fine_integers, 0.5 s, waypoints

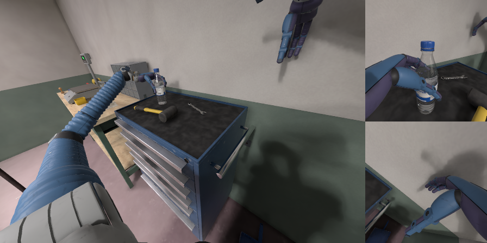R 702 130 260, 0 0 -100, 100 0 0, 116, tips 15 -27 139, 23 111 142, 6 111 142, -11 111 137. L 583 698 118, 5 -78 -62, -95 14 -26, 63, tips 14 -1 145, 23 -77 142, 5 -79 142, -10 -77 138. Camera 134 69 328, 59 61 -53, 67 -74 -10
70182,12969,26034,-22223,-22203,57,11620,1502,-2702,13872,2305,11069,14224,606,11095,14215,-1056,11149,13747,58286,69784,11833,14894,-19593,9989,6251,1432,-61,14458,2275,-7717,14228,545,-7908,14245,-1029,-7650,13750

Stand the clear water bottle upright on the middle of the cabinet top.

70147,12899,26058,-22221,-22203,29,11620,1502,-2701,13873,2305,11069,14224,607,11094,14215,-1056,11148,13747,57529,62667,16506,14898,-19622,9989,4569,1630,-2561,14758,2175,-5739,13729,529,-6713,13923,-980,-7129,13637
